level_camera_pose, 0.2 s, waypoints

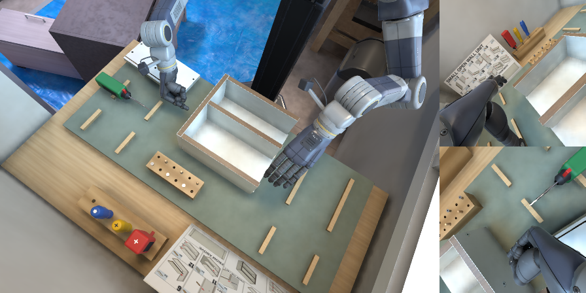R -58 740 419, 72 51 -48, -59 81 -2, 0, tips 21 44 80, 17 48 125, 6 43 74, -10 40 67, -22 39 60. L 231 646 217, -1 100 0, 71 0 70, 96, tips 15 37 106, 21 -130 107, 4 -130 108, -13 -131 104, -31 -125 83. Base. Camera 840, 7 93 35, 100 -7 0
R485685355572551452441581498000t500500500i500500500m500500500r500500500l500500500 L558661304499600500571500570096t500500500i500500500m500500500r500500500l500500500 B500500500

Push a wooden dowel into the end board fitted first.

R485685355572551453441581498000i499500500 L557661305500600500571500570096i499500500r499500500 B509490499
